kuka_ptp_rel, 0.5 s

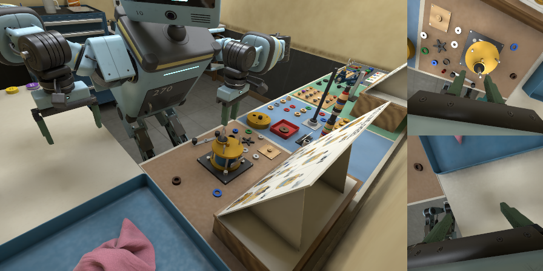R joints 68 128 -22 131 124 -82 20, 294 -440 211, 0 0 -100, 0 -100 0, 110. L joints 138 10 -85 92 -76 97 -88, 470 -21 181, 0 0 -100, 15 -99 0, 43. Torso joints 291. Base. Camera 862 -513 577, -57 55 -61, 66 75 6

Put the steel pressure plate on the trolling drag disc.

R: PTP_REL {A1 0.26, A2 0.13, A3 0.05, A4 -0.17, A5 0.23, A6 -0.22, A7 -0.21}
L: PTP_REL {A1 -2.59, A2 12.42, A3 -8.49, A4 9.38, A5 -3.95, A6 -8.11, A7 45.08}
L: GRIP(36.3)
SET_torso({t1 -1.9})
